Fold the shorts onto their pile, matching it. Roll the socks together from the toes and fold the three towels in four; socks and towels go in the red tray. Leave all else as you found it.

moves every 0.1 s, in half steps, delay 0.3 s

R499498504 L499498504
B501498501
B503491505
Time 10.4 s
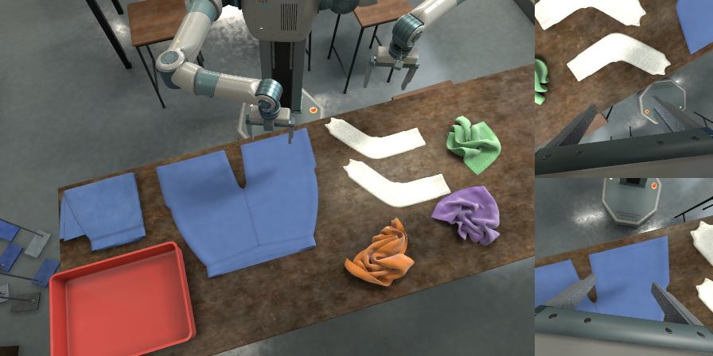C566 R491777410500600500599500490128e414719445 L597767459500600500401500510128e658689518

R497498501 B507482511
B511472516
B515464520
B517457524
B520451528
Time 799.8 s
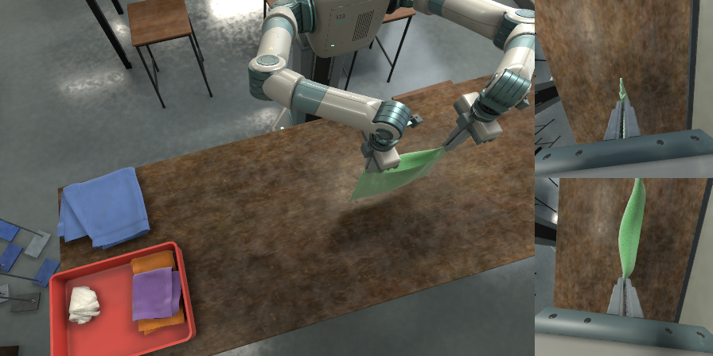C566 R566732357507600503528501404004e492682404 L625732374493600499528501404005e670690447

hold
hold
L501498503
hold
R501500503
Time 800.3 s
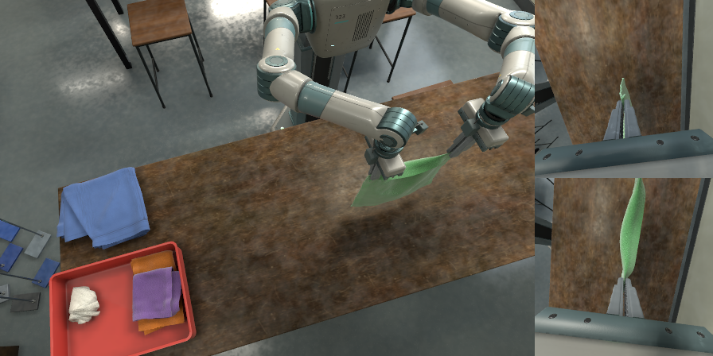C566 R567731352507600502528500404004e497682403 L626731370494600498528500404005e665689445

R503500503
hold
hold
hold
hold
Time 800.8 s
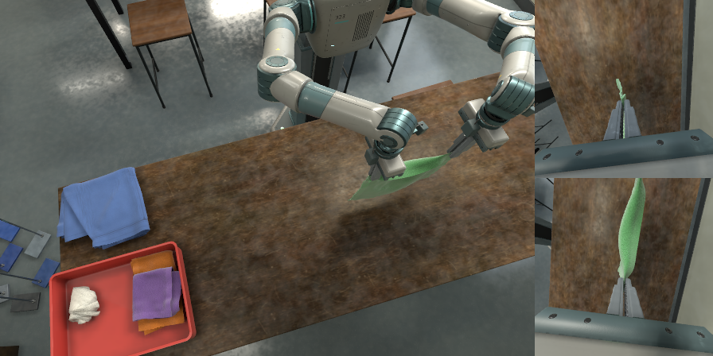C566 R567732352507600502528500404004e497682403 L626732369494600498528500404005e665689445

hold
hold
hold
hold
hold
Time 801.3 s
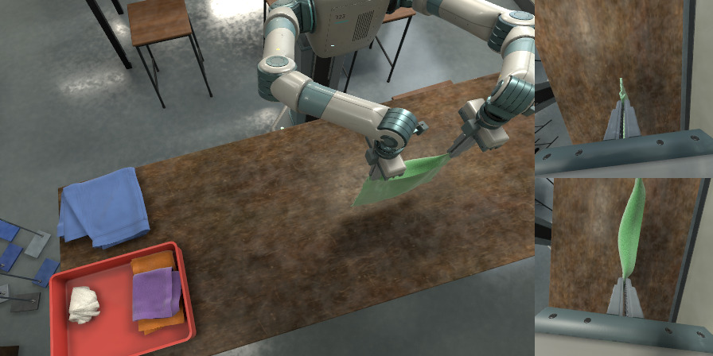C566 R567732352507600502528500404004e498682403 L626731369493600498528500404005e665689445

hold
hold
hold
hold
hold
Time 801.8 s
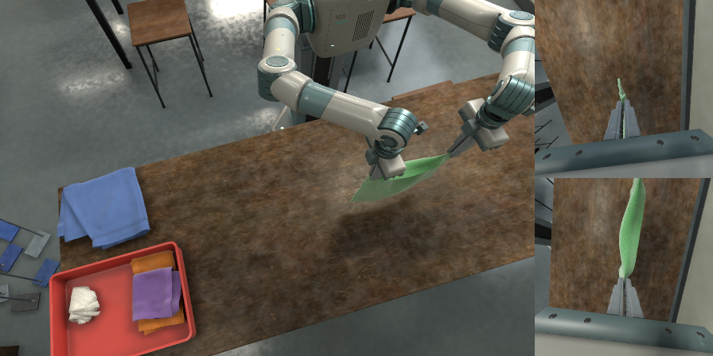C566 R567732352507600502528500404004e498682403 L626731369494600498528500404005e665689445

hold
hold
hold
hold
hold
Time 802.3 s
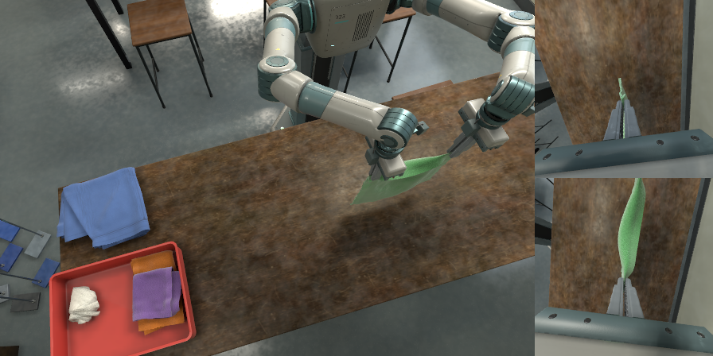C566 R567732352507600502528500404004e498682403 L626731369494600498528500404005e665689445

hold
hold
hold
hold
hold
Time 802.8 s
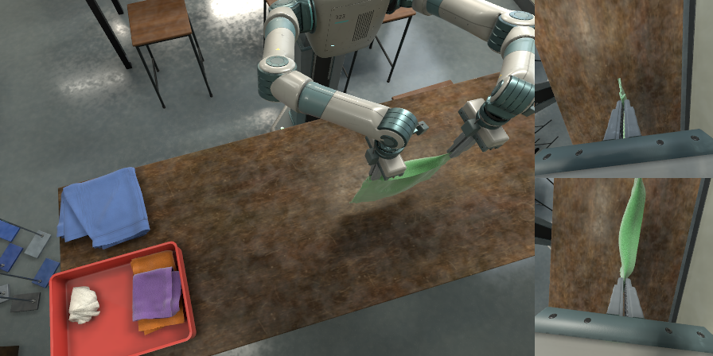C566 R567732352507600502528500404004e498682403 L626731369494600498528500404005e665689445

hold
hold
R491520533e473502503 L491520533
R482542564 L482542564
R473556592 L475558593
R470556604 L470558604
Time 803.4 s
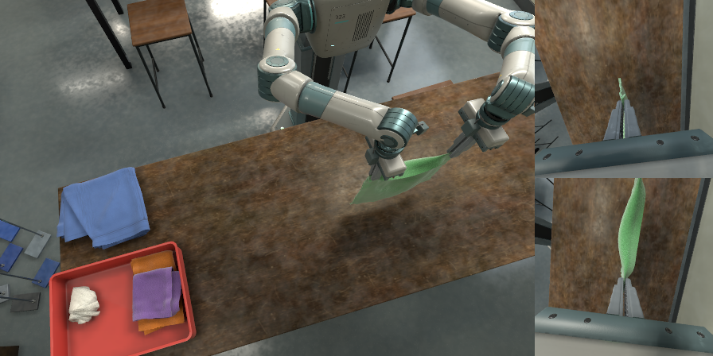C566 R567732352507600502528500404004e498682403 L626731369494600498528500404005e665689445

R468558610 L468558610e564530533
R469560608 L469560608
R471562602 L471562602
R473564597 L473566597
R476570589e459524506 L475570591
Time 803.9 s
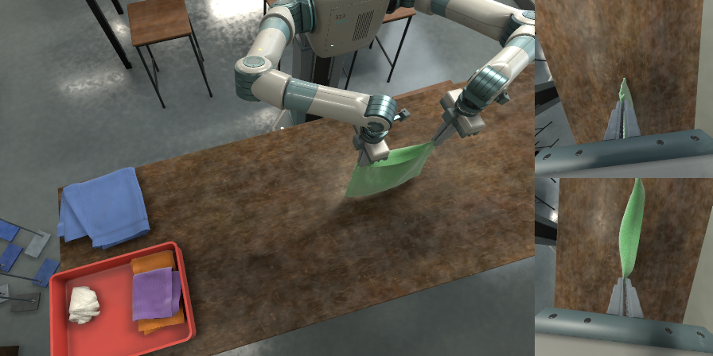C566 R562743370507600501528499404004e480685405 L621743387494600497528499404005e680695452

R478576584 L478576586
R478578579 L477580581
R479580576 L478580575
R480574569 L480576567
R483568562 L483568560
